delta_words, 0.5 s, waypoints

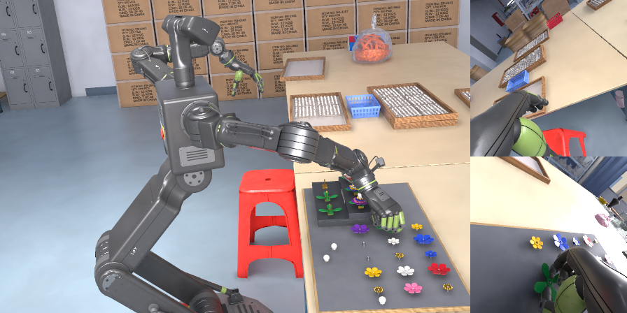R 367 806 1427, 0 100 0, 66 0 -75, 5, tips 18 32 107, 18 59 109, 7 44 69, -10 41 61, -22 40 55. L 0 561 2230, 0 100 0, -98 0 -21, 96, tips 15 12 123, 21 -106 124, 4 -106 125, -13 -107 122, -28 -104 102. Base. Camera 815, -3 35 94, 100 9 0

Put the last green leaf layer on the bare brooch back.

R up 14 close 5t500503499i501495498m500500500r500500500l500500500 L right 0 B500500500
